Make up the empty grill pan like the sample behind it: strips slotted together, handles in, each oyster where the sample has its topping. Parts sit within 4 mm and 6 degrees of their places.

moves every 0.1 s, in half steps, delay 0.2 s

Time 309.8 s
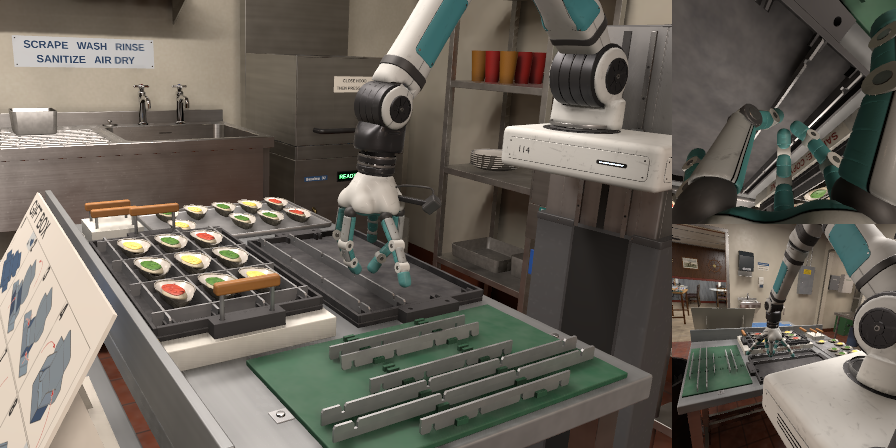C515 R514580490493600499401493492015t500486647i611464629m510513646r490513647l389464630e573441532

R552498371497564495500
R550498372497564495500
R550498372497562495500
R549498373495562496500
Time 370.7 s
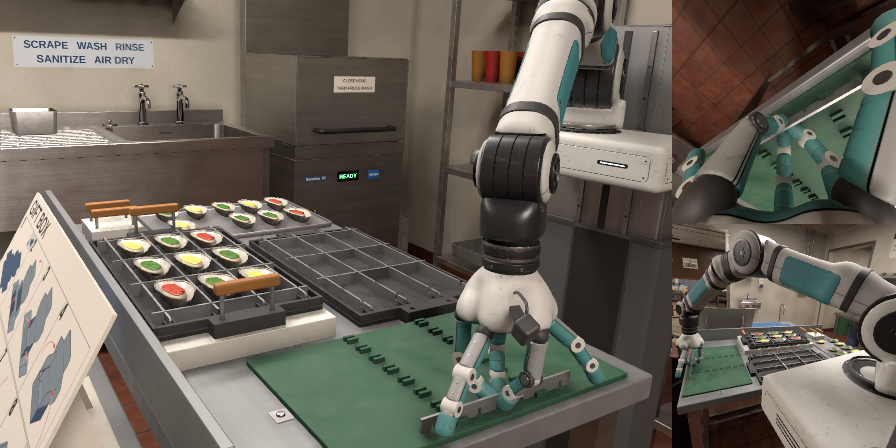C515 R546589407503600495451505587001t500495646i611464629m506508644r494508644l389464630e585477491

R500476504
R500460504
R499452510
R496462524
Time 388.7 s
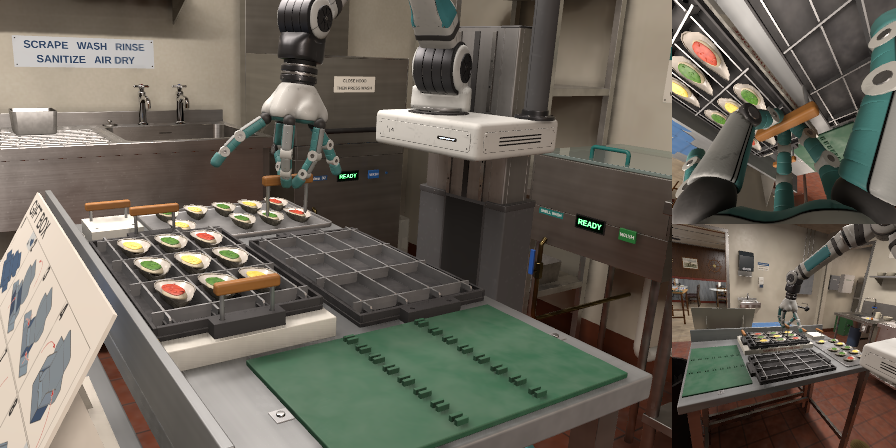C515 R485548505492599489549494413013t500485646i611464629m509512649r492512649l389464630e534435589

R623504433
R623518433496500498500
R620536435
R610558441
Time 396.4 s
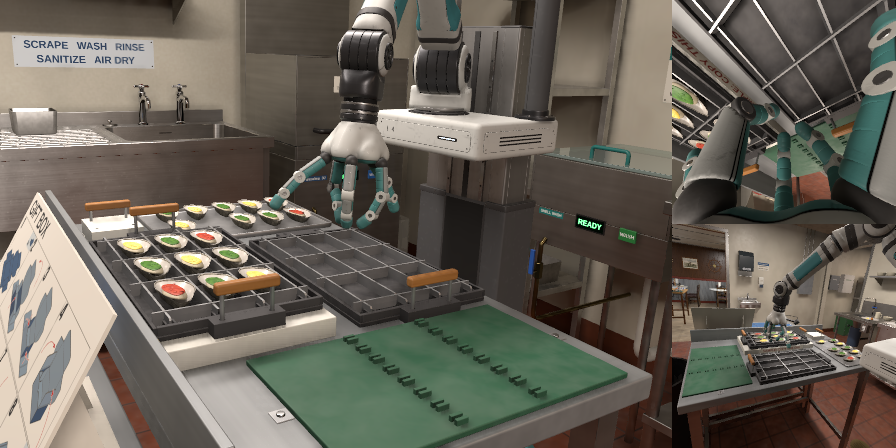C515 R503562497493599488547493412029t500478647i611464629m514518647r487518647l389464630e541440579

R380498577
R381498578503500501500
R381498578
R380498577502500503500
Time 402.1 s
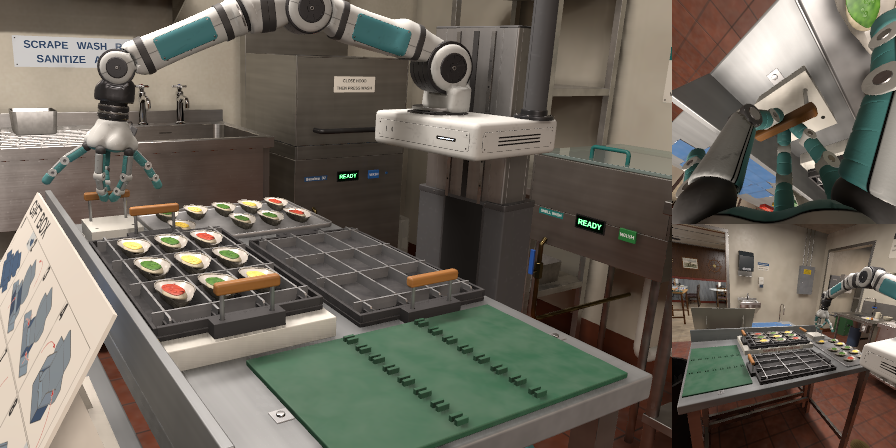C515 R386570572489599494549500413013t500486647i611464629m508512649r491512649l389464630e484476608

R577492499
R600496499497500499500
R614496498496500498500
R625498500
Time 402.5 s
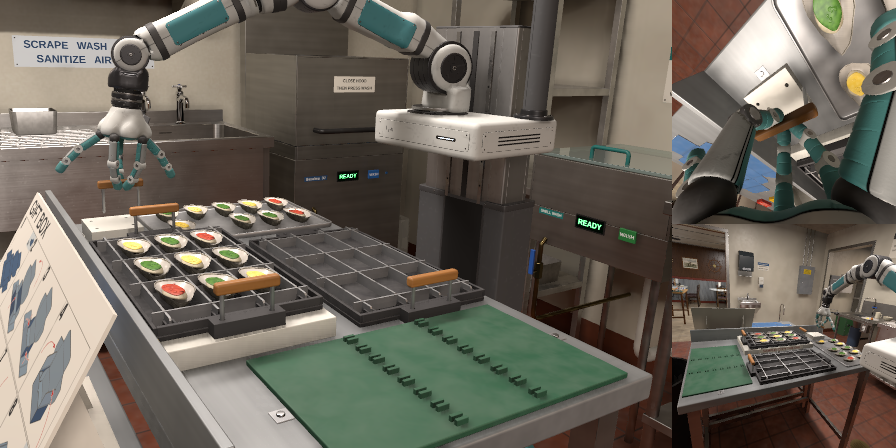C515 R395566572490599493549499413013t500486647i611464629m508512649r491512649l389464630e490463608

R637500500498500497500
R645500499495500496500
R648498500
R646498501498500497500
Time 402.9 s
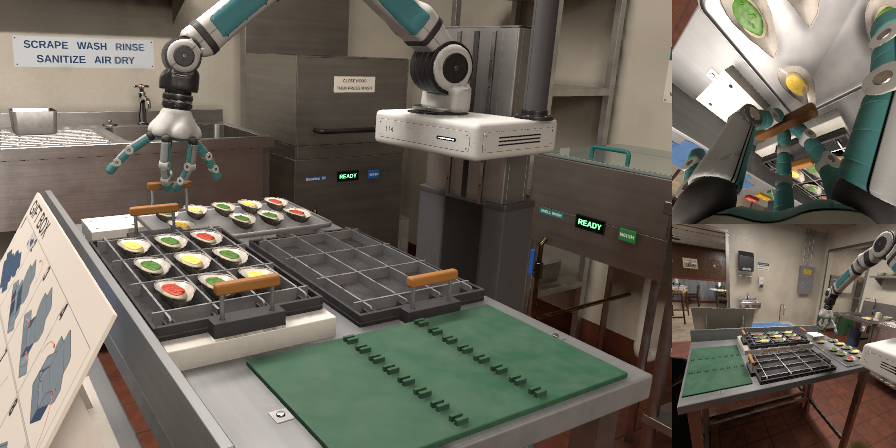C515 R422566571490599491549497413013t500486647i611464629m508512649r491512649l389464630e505444609

R647500498497500495500
R645500499497500495500
R641500500497500495500
R623506501
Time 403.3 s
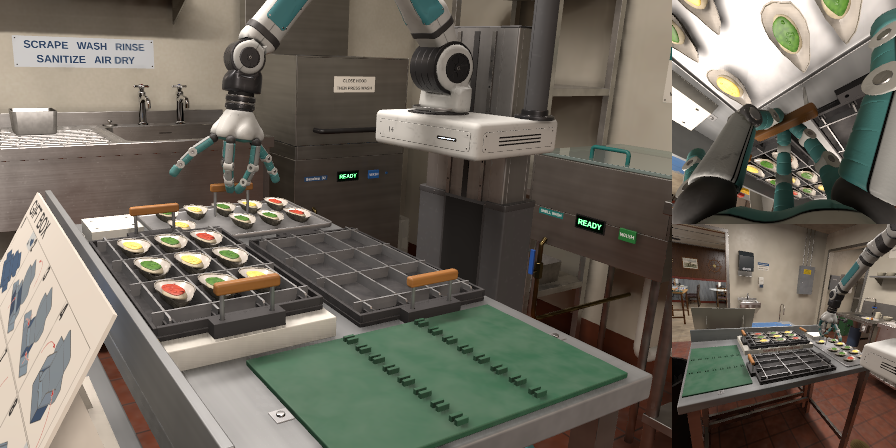C515 R454566569492599488549494413013t500486647i611464629m508512649r491512649l389464630e522431612

R600516502498500497500
R567522501
R534520502
R514514503499500498500
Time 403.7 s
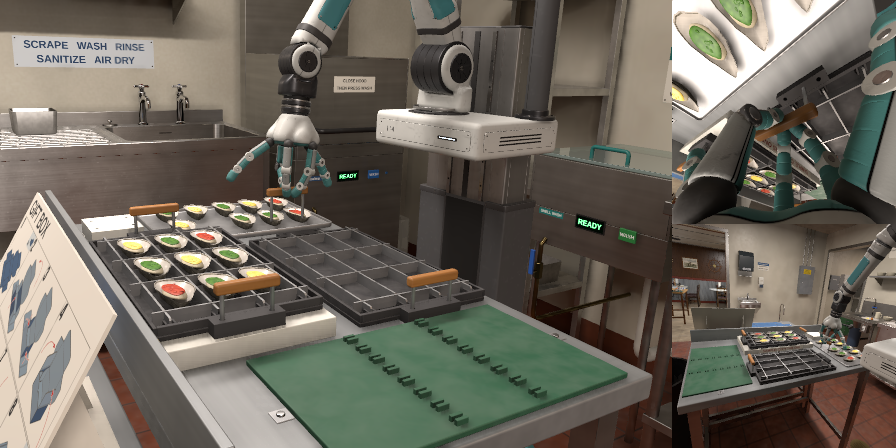C515 R481567569493599486548491413013t500486647i611464629m508512649r491512649l389464630e535424614

hold
hold
hold
hold
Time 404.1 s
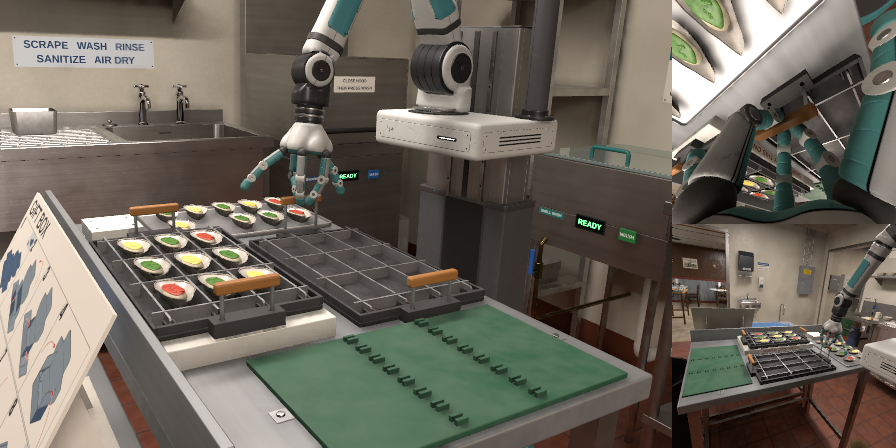C515 R485571569494599486548491413013t500486647i611464629m508512649r491512649l389464630e535425613

hold
R499500503
hold
R499498503
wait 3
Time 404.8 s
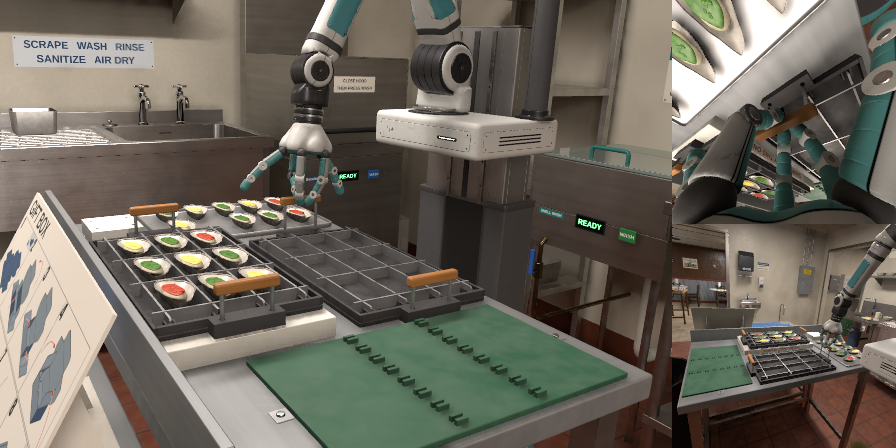C515 R485571569494599486548490413013t500486647i611464629m508512649r491512649l389464630e534425613

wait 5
R501500502498498501500
R501504502
R502504503500498500500
R502502503501498502500
R501502502
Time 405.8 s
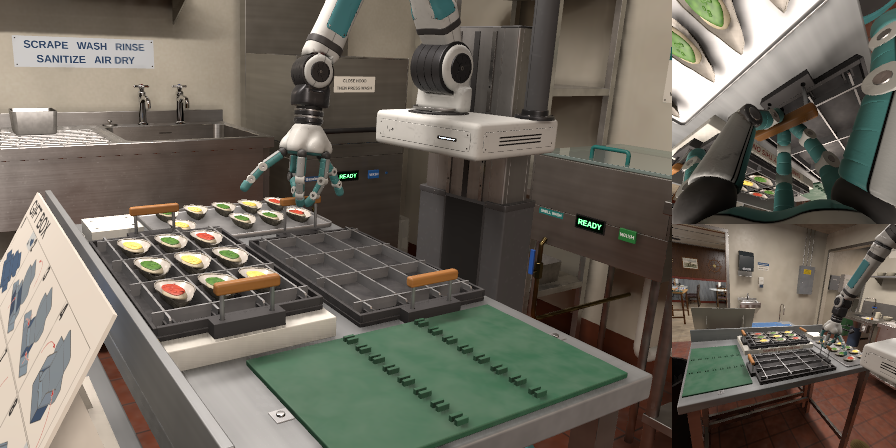C515 R485572568494599485549490413013t500486647i611464629m508512649r491512649l389464630e534425612

R501502502
R501504502
R502508503
R500510504
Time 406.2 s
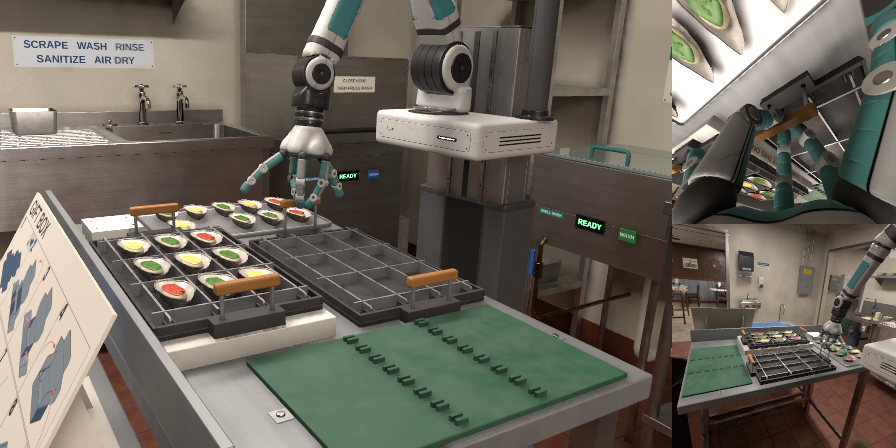C515 R485572568493599486550491414013t500486647i611464629m508512649r491512649l389464630e534425612

R499506503
R501502502
R501500502
hold
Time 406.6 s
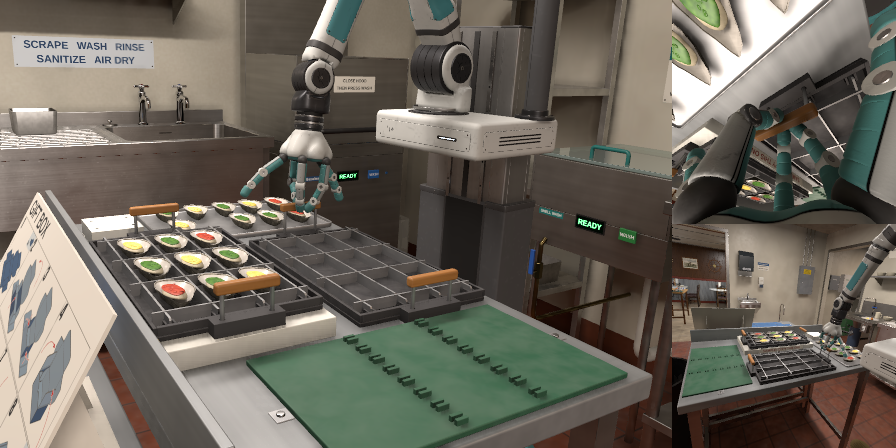C515 R485574568493599486550491414013t500486647i611464629m508512649r491512649l389464630e532426611

hold
hold
R500500504
R500504504
R501510502502500499500
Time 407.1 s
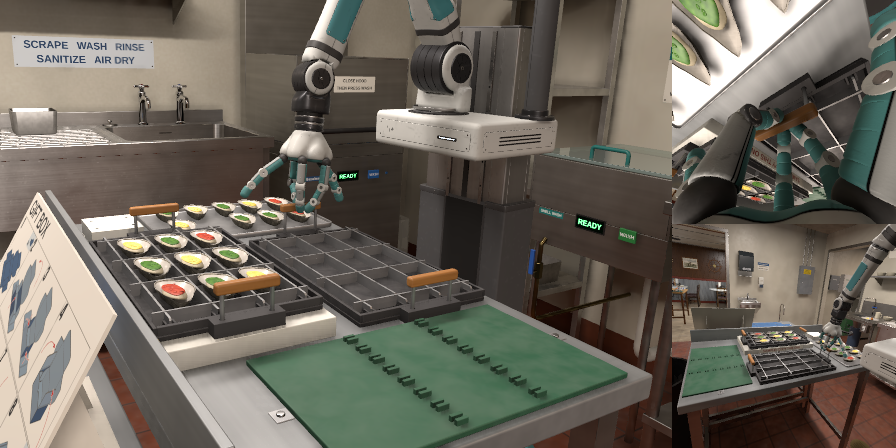C515 R485575568493599486550491414013t500486647i611464629m508512649r491512649l389464630e532426611

R501512502
R501508502
R499504503500500500500
hold
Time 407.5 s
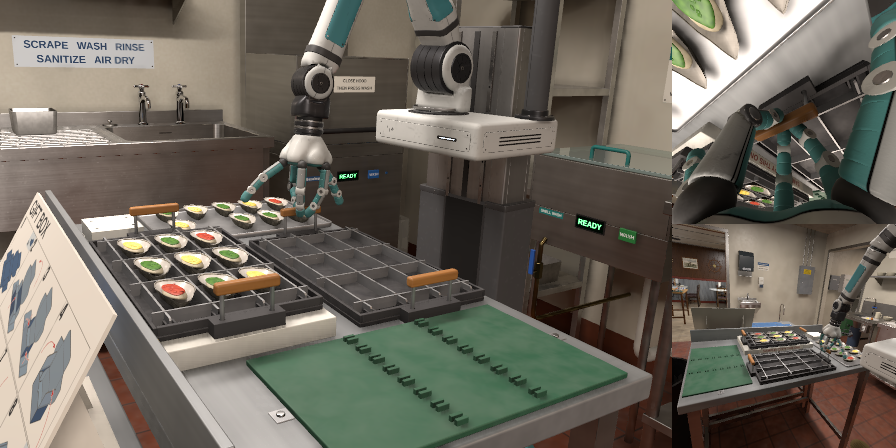C515 R485577569494599487550492414013t500486647i611464629m508512649r491512649l389464630e531427609

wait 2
Rt500496499m502503500r498503500
hold
Rt500496499
Rt500495500m502502500r498503500
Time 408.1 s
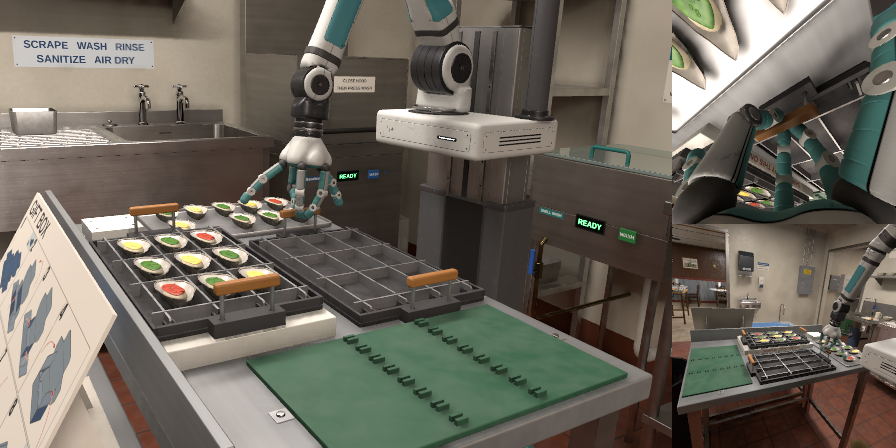C515 R485577569494599487550492414014t500485647i611464629m508513649r491512649l389464630e530428609

Rt500495501m502502500r498503500
Rm502502500
Rm502502500r498503500
Rm502502500
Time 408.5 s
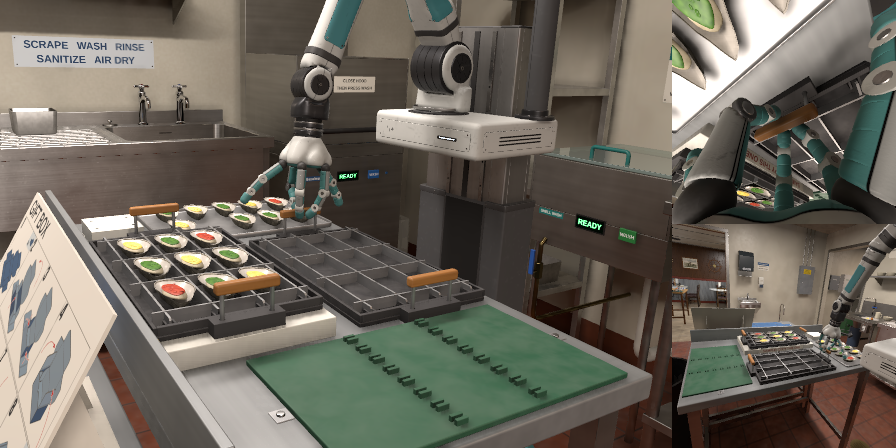C515 R485577569494599487550492414023t500479646i611464629m511515649r489516649l389464630e530428609

Rm502502500r498503500
Rm502502500
Rm502503500
Rr500500499
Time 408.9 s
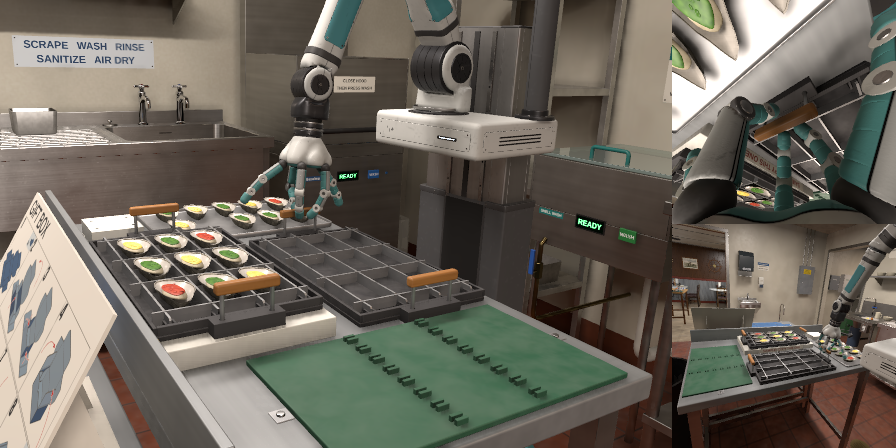C515 R485577569494599487550492414029t500477647i611464629m513518649r487518649l389464630e530428609

Rt500501500m501501499
Rm500500499
Rr500499499
R501496502m499498499
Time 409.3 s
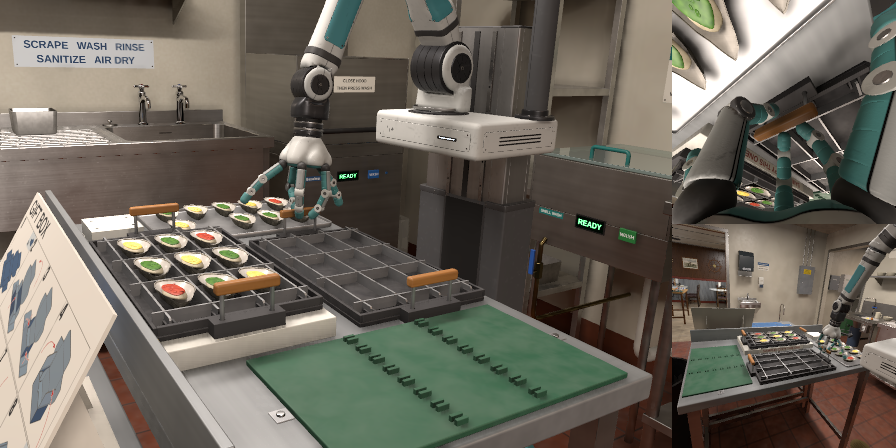C515 R485577569494599487550492414031t500477647i611464629m514520649r486519648l389464630e530428609

R501488502r500499499
R500474504m499499499
R499458506
R494458513502500499500
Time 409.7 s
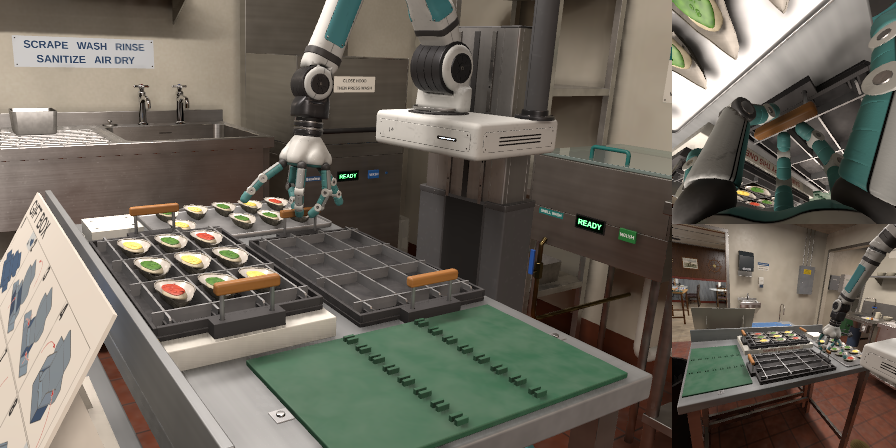C515 R485577568494599487550492414029t500478647i611464629m514519648r487518647l389464630e531427609

R485474528
R469492552503502498500
R451504580505502497500
R437514603508502497500
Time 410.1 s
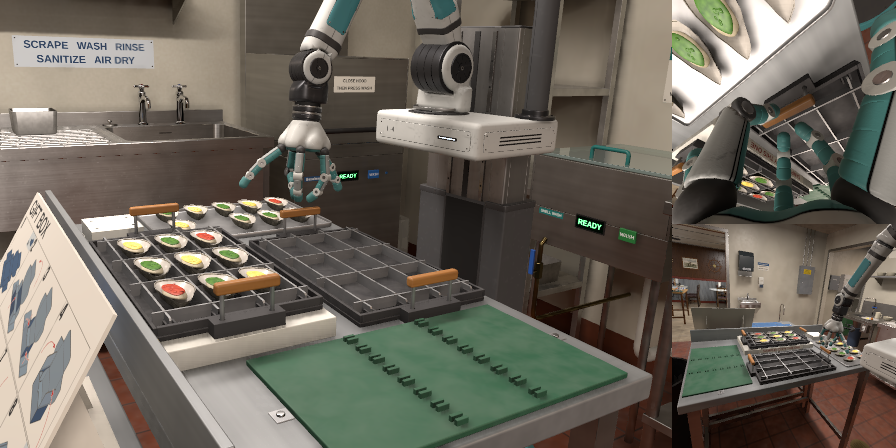C515 R484569571494599488550492414028t500478647i611464629m513518647r487518647l389464630e535424614

R427522618510502496500
R426530624510502496500
R426536624510502496500
R433536612510502496500
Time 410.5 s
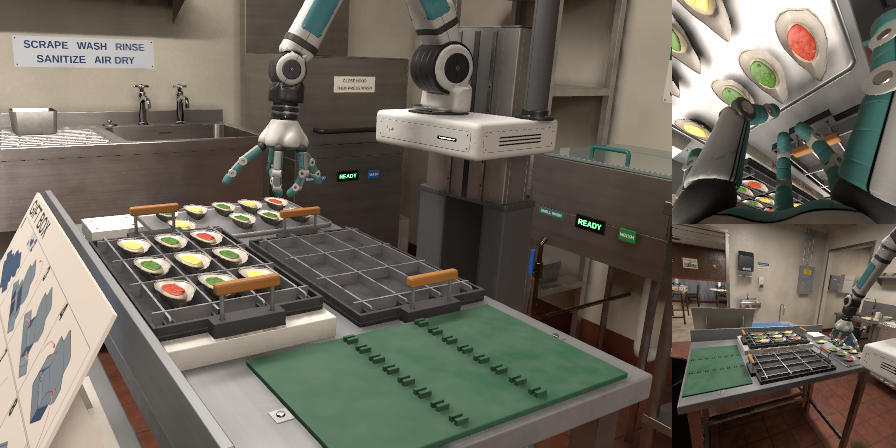C515 R471572592497600492548495413028t500478647i611464629m513518647r487518647l389464630e527426619

R446530592508502497500
R463520565507502500500
R479510539
R492504517
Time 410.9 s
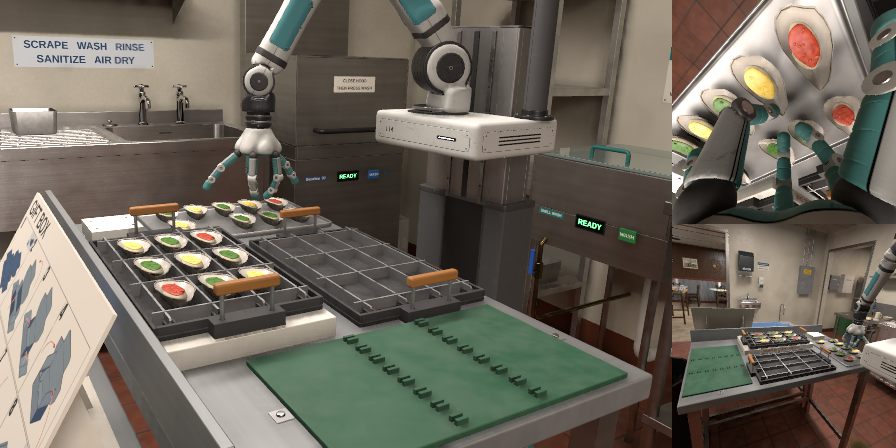C515 R457580616500600498547498412028t500478647i611464629m513518647r487518647l389464630e514433627

hold
hold
hold
hold
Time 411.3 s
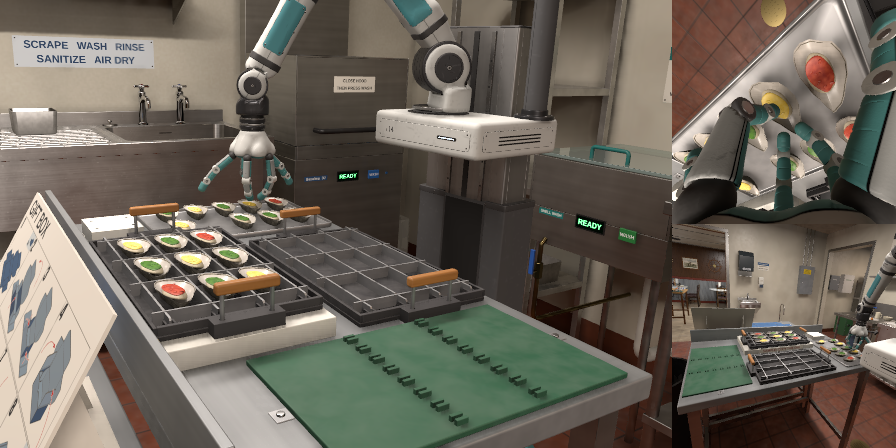C515 R454581621500600500546500411028t500478647i611464629m513518647r487518647l389464630e511434628

hold
R502498499
hold
hold
hold
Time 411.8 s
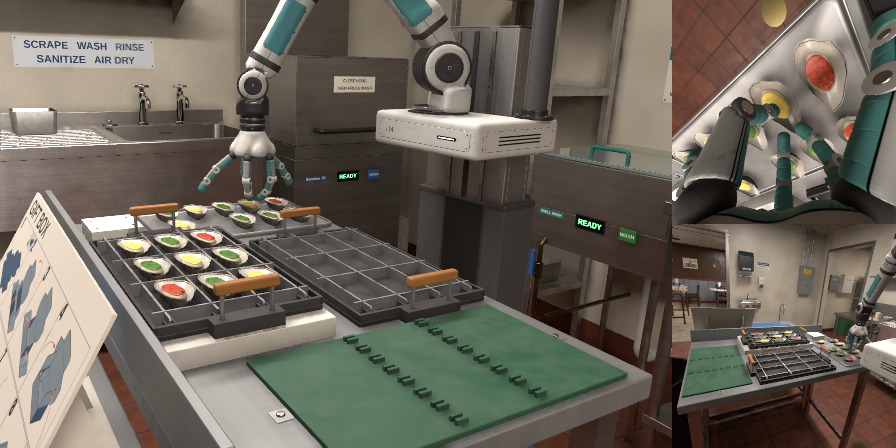C515 R454581621500600500547500411028t500478647i611464629m513518647r487518647l389464630e511434628

Rt500485500m505507499r495507500
Rt500479503
Rt500478502m505507499r495508499
Rt500475501m507509500r496506500
Rt500477499
